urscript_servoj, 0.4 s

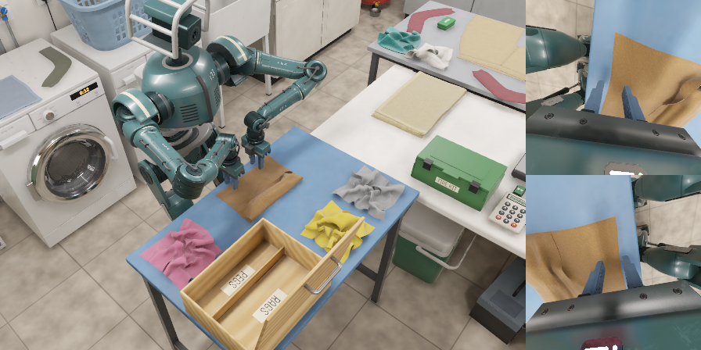R joints 83 11 -115 125 69 -73 29, 235 -11 824, -1 0 -100, -100 2 1, 33. L joints 75 42 -112 139 58 -78 12, 238 130 824, 0 -1 -100, 100 -1 0, 33. Torso joints 397. Base. Camera 1140 -798 2084, -48 51 -72, 75 66 -4
servoj([1.4499, 0.1966, -2.0016, 2.1760, 1.2072, -1.2712, 0.5133]) # right
rq_move(179) # right
servoj([1.3068, 0.7304, -1.9514, 2.4210, 1.0063, -1.3599, 0.2053]) # left
rq_move(178) # left
set_torso([0.397])
set_base([0.000, 0.000, 0.0000])

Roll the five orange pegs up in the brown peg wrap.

servoj([1.4453, 0.2069, -2.0078, 2.1454, 1.2069, -1.2564, 0.4769]) # right
servoj([1.3071, 0.7238, -1.9449, 2.3735, 1.0208, -1.3402, 0.1681]) # left
set_base([0.000, 0.000, -0.0001])
